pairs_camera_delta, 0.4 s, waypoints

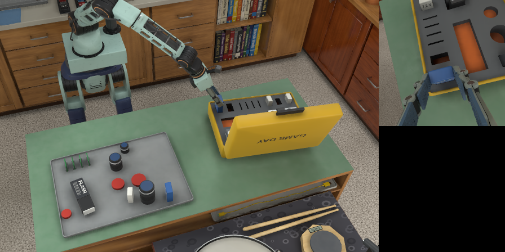R 122 -121 1836, 47 52 71, 19 73 -66, 47. Base. Camera 2294, 2 -67 -74

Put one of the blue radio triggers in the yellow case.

position x=-1 y=+3 z=+5 grip=-9 | base forward=+0 left=+0 turn_left=+0.0
